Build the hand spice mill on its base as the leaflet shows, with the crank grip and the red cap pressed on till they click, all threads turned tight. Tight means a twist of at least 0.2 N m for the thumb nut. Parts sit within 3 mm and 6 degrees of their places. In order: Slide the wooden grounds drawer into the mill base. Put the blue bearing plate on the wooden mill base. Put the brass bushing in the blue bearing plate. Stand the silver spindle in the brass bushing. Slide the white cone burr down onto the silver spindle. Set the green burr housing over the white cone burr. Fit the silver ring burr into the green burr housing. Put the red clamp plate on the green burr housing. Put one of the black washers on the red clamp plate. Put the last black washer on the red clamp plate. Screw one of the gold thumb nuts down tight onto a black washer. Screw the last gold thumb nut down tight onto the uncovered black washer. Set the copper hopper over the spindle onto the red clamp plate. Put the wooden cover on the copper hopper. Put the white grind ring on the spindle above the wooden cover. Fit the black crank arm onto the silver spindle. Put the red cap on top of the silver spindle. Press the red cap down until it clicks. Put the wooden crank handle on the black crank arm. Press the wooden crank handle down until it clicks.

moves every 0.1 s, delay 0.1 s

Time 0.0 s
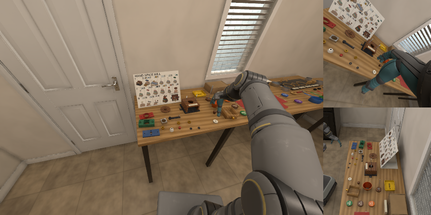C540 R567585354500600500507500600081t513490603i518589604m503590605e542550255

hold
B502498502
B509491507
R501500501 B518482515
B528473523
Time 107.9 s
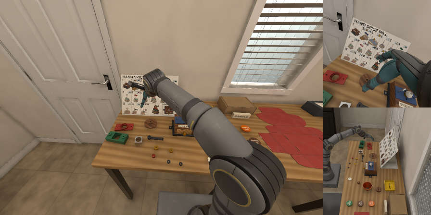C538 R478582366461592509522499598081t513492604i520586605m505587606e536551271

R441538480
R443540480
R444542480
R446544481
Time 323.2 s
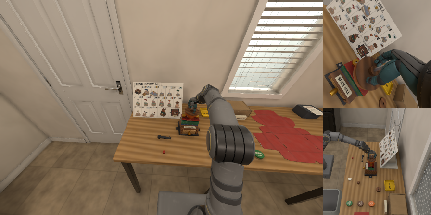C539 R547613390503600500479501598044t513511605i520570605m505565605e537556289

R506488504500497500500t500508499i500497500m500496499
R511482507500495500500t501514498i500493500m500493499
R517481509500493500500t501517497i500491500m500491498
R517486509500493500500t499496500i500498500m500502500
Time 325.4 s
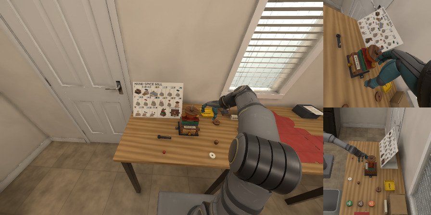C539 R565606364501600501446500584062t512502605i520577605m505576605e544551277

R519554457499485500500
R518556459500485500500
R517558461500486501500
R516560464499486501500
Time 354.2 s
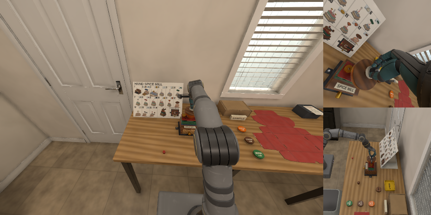C539 R546607390509599496532501595014t512525605i520549605m505555605e528557288

hold
Rt501507498i499498499m500496498
Rt500502500i500499500m500498500
Rt500499500i500501500m500501500
Rt500499500i500501500m500501500
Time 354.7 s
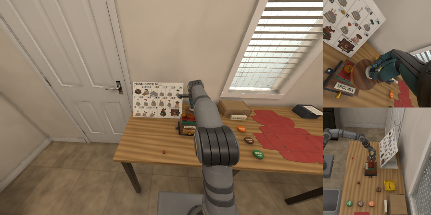C539 R546607390509599496532501595015t513525605i520550605m505555605e528557288

Rt500498500i500502500m500502500
Rt500498500i500503500m500503500
Rt500495500i500508500m500506500
Rt500492500i500511501m500508500
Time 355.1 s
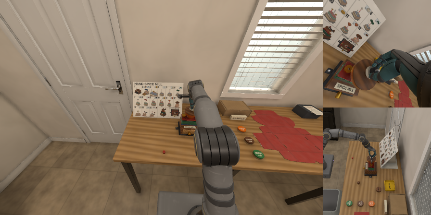C539 R546607390509599496532501595020t512522605i520552605m505557605e528557288

Rm500505500
Ri500505500
Ri500502500
hold
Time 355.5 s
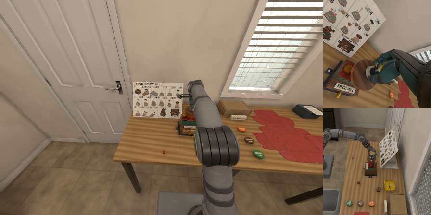C539 R546607390509599496532501595036t512515605i520562606m505564605e528557288

R501499500i500501500
R501494500
R502487500
R507481499500503501500
R513478498500505501500
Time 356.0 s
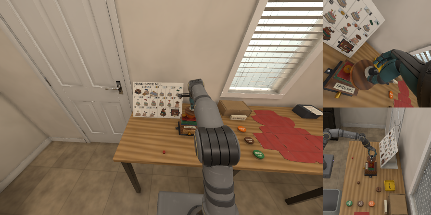C539 R546605390509600496532501595037t512515605i520564606m505564605e528556288

R517481497500507501500
R517486497500507501500
R513492498
hold
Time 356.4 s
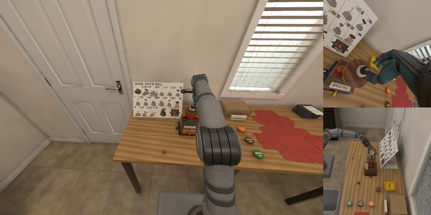C539 R551599389508600495538501593037t512515605i520564606m505564605e529556288

R504498500
hold
R501499500
hold
hold
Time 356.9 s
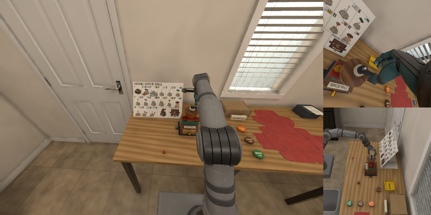C539 R552599389507600495539501592037t512515605i520564606m505564605e530556288

Ri500501500m500499500
Rt500494500i498508501m500491496
Rt500485501i496517501m499479483
Rt501479499i496521499m500475466
Rt501481498i495517497m500483467
Ri496509497m501494479
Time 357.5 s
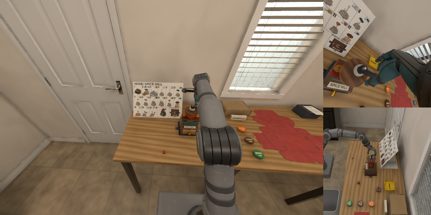C539 R552599389507600495539501592048t512501606i517580607m504542587e530556288

Rm501498491
Rm500499495
Rm500500496
hold
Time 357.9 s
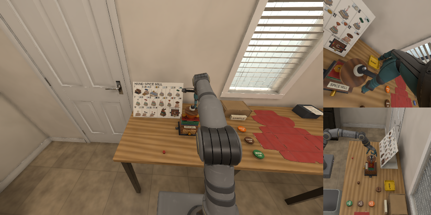C539 R552599389507600495539501592060t513490603i513589604m505536565e530556288

R496497496500501500500t500505501i500489502
R489492488501504500500t500510501i500484502
R477491477501507501500t500513501i500484501
R467494465501511501500t500512500i500489500
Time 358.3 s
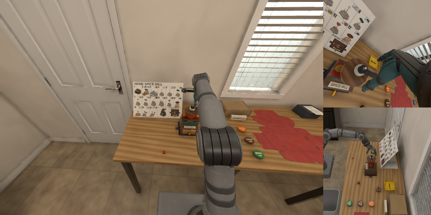C539 R551598388507600495540501592051t513495604i513579606m505536563e529556287

R458503457501513502500t500511500i500496500
R455512453501514501500t500504500i500496500
R454522452501515501500t500504500
R455529454501515501500t500499500i500499500
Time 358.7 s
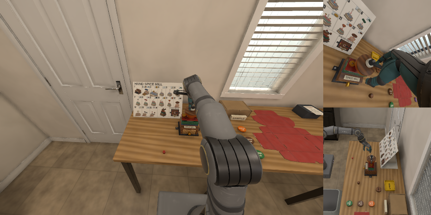C539 R540598377505600496551501586033t513508605i513569606m505536563e529551276

R456535455501515502500t500505500i500495500m500500499
R457539457501515502500t500501500i499500500m500501500
R459543458501515502500t500503500i500497500
R461546460501515501500t500501500i500502500
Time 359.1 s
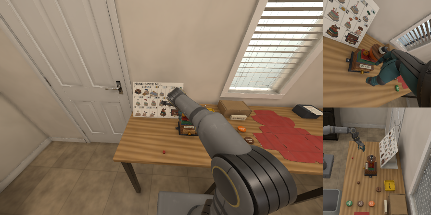C539 R526607363504600497563500577028t513510605i513566606m505537562e532549268

R463549461501516501500
R464551463501516501500m500499500
R466554465501516501500
R469557468501515502500
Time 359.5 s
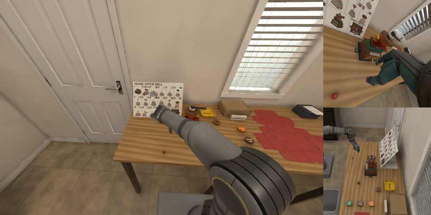C539 R514622351502600498575500566029t513511605i513567606m505537563e530549267

R473560472502515502500
R478561476502514501500
R484557482501513501500e461514512
R489550488501511501500
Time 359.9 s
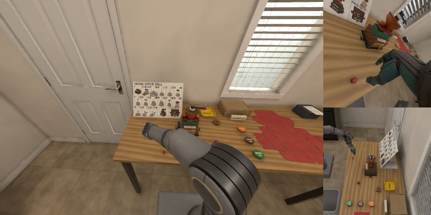C539 R505639342501600499584500554028t513511605i513567606m505536563e521552270

R495537493501508501500
R498523497
hold
hold
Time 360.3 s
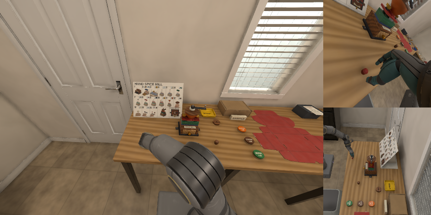C539 R502653339501600501589499545028t513511605i513567606m505536563e512556273

hold
hold
R501499500
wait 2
R500504503499501500500t500505500i500495500
R498510506
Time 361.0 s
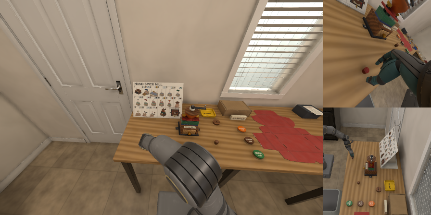C539 R502654339500600501590499545028t513511605i513567606m505536563e511556273

R498514507t500505500i500495500
R498516507t500505500i500494500
R499514505t499504500i500494500
R500512503t499505500i500494500
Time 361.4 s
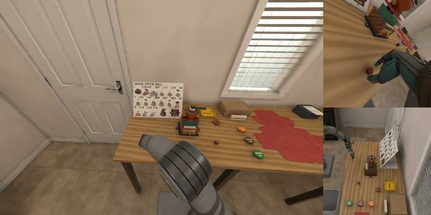C539 R501658340501600500590500544018t513517605i513560606m505536562e508558275

R500508501t500505500i500494500
R501505500t500505500i500494500
Rt500505500i500494500
Rt500505500i501493500
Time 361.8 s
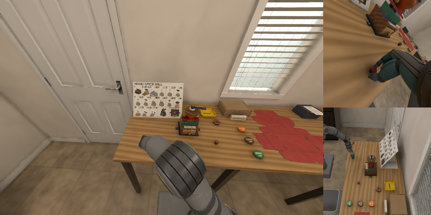C539 R501660341500600500590500544009t513523605i513553606m505536562e506560277

Rt500506500i501493500
Rt500504499i500496499
Rt501508498i501492497m500500498
Rt501509497i501491496m500500497
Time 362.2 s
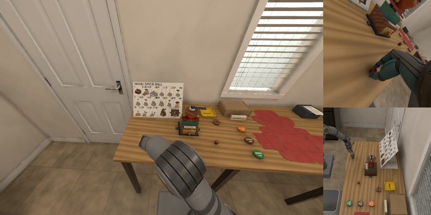C539 R501660341500600500590500544006t513525605i513550606m505536562e506560277

Rt501511497i502490497
Ri502489497m500500497
hold
hold
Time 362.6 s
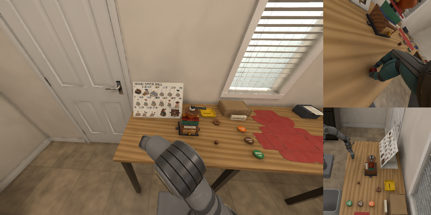C539 R501660341500600500590500544005t513525605i514550606m505536559e506560277

R501491501m500500497
R501480501500498500500
R504463504500496500500
R508450508500493500500m500500498
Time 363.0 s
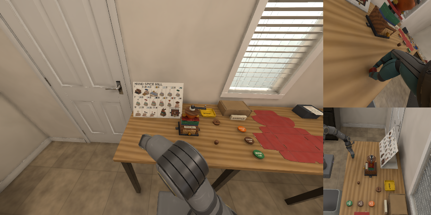C539 R501657341500600500590500544005t513525605i514549606m505536556e507559276

R515439514500491500500
R521434521500489500500
R527434527500488500500m500501498
R532436532500488500500
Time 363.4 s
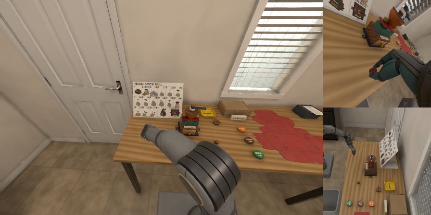C539 R505640345500600500585500553005t513525605i514549606m505537554e517553272

R536440536500488500500
R539443539500488500500
R541446541500488500500
R543449543500488499500
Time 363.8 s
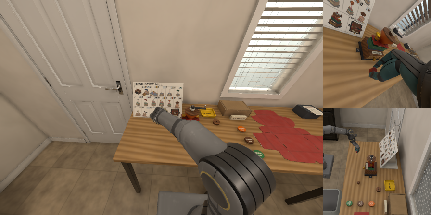C539 R515622356500600499578501563006t513525605i514549606m505538553e527550269

R545452545500488499500
R547456547501488499500
R548459549501488500500
R549463550501488500500
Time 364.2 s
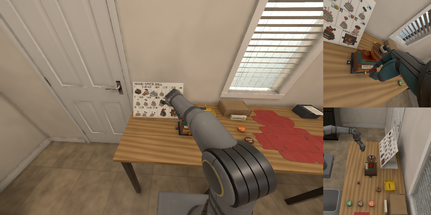C539 R528607369500600499569500572006t513525605i514549606m505538553e528550272

R548468549501488500500
R546476547501488499500
R539488539501490499500
R530499530500492499500
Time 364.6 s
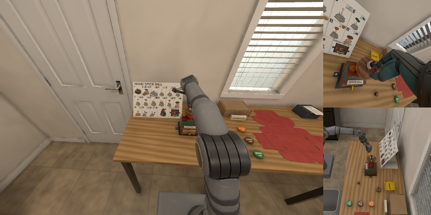C539 R542598383500600499560500580006t513525605i514549606m505538553e527553281

R519504518
hold
hold
R501500501501500500500
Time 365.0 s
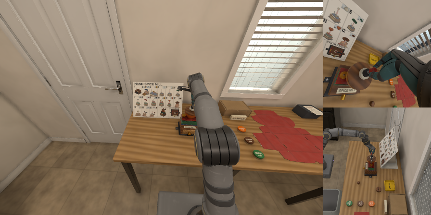C539 R548599389501600499556500583006t513525605i514549606m505538553e528557288

hold
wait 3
Rt502511497
hold
hold
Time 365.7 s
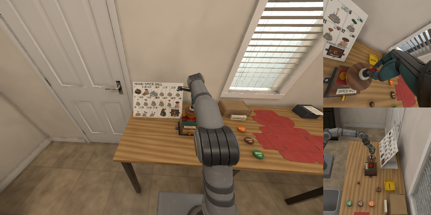C539 R548599389501600500556499583006t513525605i514550606m505538553e528557288

R501500500
R501501500501500500500
R501503500502500499500
R501505500
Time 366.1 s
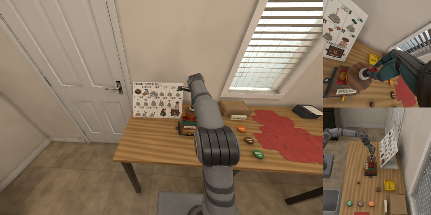C539 R548599389501600500556499583006t514525605i514550606m505538553e528556288

R502505500502500499500
R501505501
R501505501
R501505500
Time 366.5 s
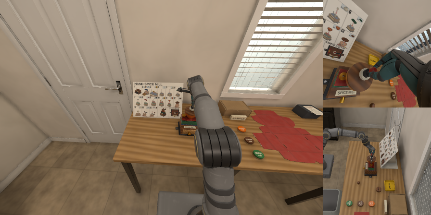C539 R548600390502600502556497583006t514525605i514550606m505538553e528556287

R501506500
R501506500
R501506500
R501505500
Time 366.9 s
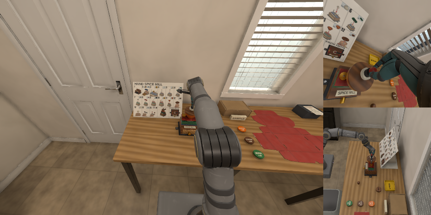C539 R548602390502600503556497583006t514525605i514550606m505538553e528556287

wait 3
Rt501506499i501494498
Rt500501500i500499500
Rt500499500i500501500
Rt500499500i500502500
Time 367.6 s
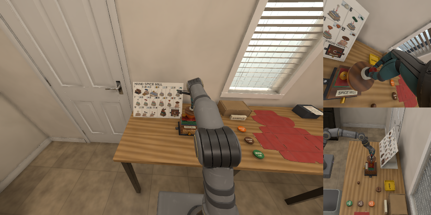C539 R548603390502600503556497583007t514524605i514551607m505538553e528556287

Rt500498500i500502500
Rt500497500i500502500
Rt500493499i499509499m500500502
Ri499509499m500499506
Rt499497499i499507499m500500505
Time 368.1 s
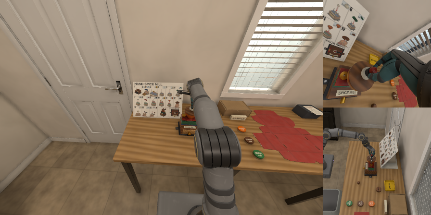C539 R548603390502600503556497583015t514519605i514556606m505537554e528556287

Rm500500505
Rm500500504
Rm500500504
R500496500i500499500m500500502
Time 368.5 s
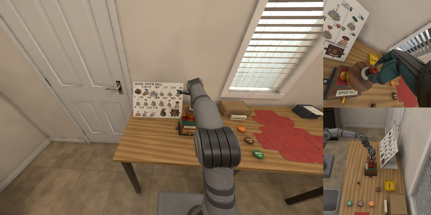C539 R548603390502600503556497583019t513518604i513561605m505537560e528556287

R500489500m500500501
R500482500501500499500
R500479499502501498500
R500481499503502498500
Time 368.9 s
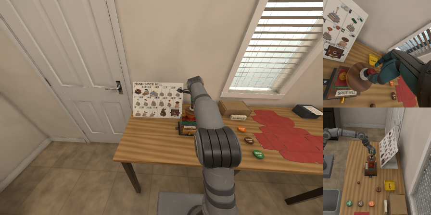C539 R548600390502600503556496583019t513518604i513561605m505537562e528556287

R500486499
R501493500
hold
hold
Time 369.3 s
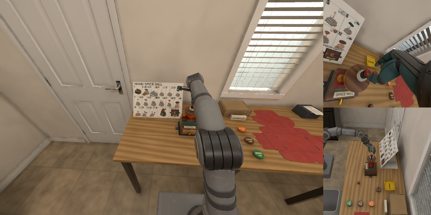C539 R548596389504600505557493582019t513518604i513561605m505537562e528555286

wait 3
Rt502502501i500503500m500500501
Rt522512499i500515499m500499510
Rt540529489i501538493m498521537
Rt540545475i506548483m498564539
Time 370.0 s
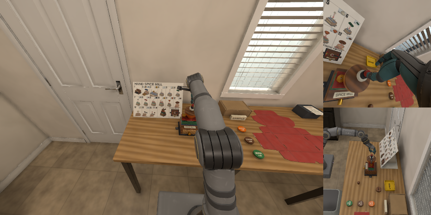C539 R548596389504600505557493582017t526523605i513570605m505536569e528555286

Rt520552464i507542478m499590510
Rt496545467i507522485m501572486
Rt489527479i505508493
Rt490511492i503503496m500510491
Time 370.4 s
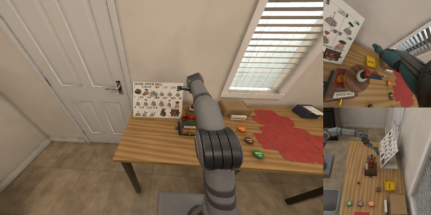C539 R548596389504600505557493582028t556580566i520618585m504624591e528555286

Rt493503500
R501503501502501498500t496502500i501502497
R502511503506504495500
R503520505510507492500i500501499
